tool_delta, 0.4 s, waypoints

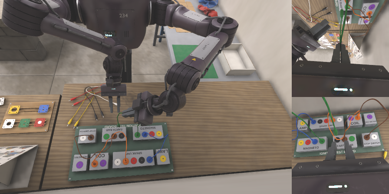R -88 656 298, 5 71 -71, -100 0 -8, 21. L -30 543 232, -70 71 7, -10 0 -100, 2. Base. Camera 1722, 8 87 49, 100 -9 0

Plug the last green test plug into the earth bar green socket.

R500500500 L501500499500500500498 B500500500
